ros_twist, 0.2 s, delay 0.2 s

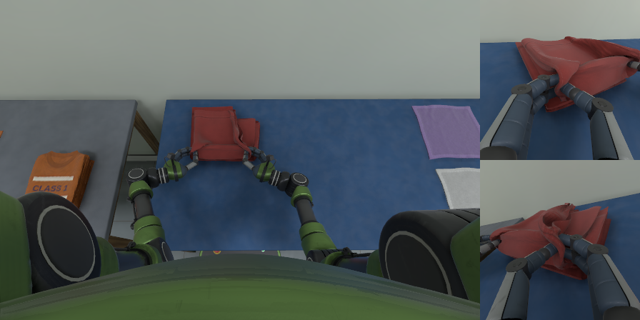R 502 -35 848, 83 51 -22, 45 -85 -28, 0, tips 0 -9 144, 12 6 147, -12 6 145. L 499 194 847, 81 -49 -34, -49 -87 8, 0, tips 0 8 143, 12 -5 146, -12 -7 147. Base. Head 0 66. Camera 91 0 1693, 40 0 -91, 0 -100 0

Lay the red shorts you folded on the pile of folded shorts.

right_twist: {linear: {x: 0.012, y: 0.001, z: -0.006}, angular: {x: 0.00, y: 0.29, z: -0.01}}
right_gripper: {position: 0.000}
right_thumb: {thumb_x: 0.000, thumb_y: 0.000, thumb_z: 0.000}
right_index: {index_x: 0.000, index_y: 0.000, index_z: 0.000}
right_middle: {middle_x: 0.000, middle_y: 0.000, middle_z: 0.000}
left_twist: {linear: {x: 0.012, y: 0.002, z: -0.002}, angular: {x: -0.01, y: 0.30, z: -0.01}}
left_gripper: {position: 0.000}
left_thumb: {thumb_x: 0.000, thumb_y: 0.000, thumb_z: 0.000}
left_index: {index_x: 0.000, index_y: 0.000, index_z: 0.000}
left_middle: {middle_x: 0.000, middle_y: 0.000, middle_z: 0.000}
cmd_vel: {linear: {x: 0.000, y: 0.000}, angular: {z: 0.00}}
head: {pan: 0.00, tilt: 0.00}
